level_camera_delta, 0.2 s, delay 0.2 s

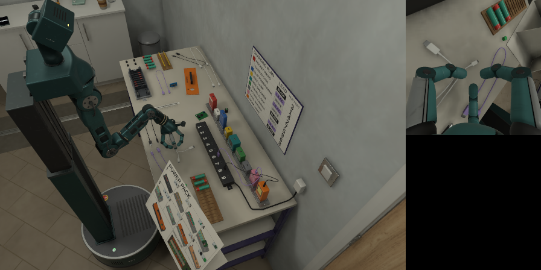R -130 1237 936, 31 78 -54, -73 -17 -66, 29, tips 0 -22 137, 19 11 136, -20 11 136. Base. Camera 1298, 1 77 64, 100 -1 0

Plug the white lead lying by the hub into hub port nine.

R500484499500500500499t500500500i500500500m500500500 B500500500
